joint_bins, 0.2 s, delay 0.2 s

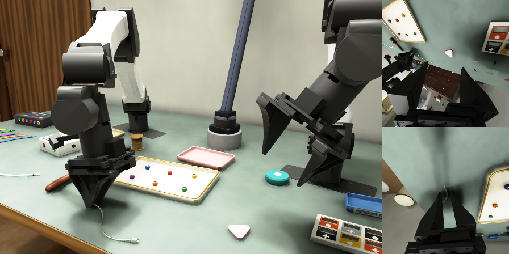R joints 38 45 65 62 81 -63, 441 -20 14, 1 21 -98, -98 -19 -5, 20. L joints -16 -18 125 59 58 -21, 279 283 113, 35 -45 -82, 23 89 -39, 75. Camera 739 446 319, -76 -58 -29, -61 79 0

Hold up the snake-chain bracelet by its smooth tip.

128 127 130 127 128 128 35 128 128 128 128 128 128 255
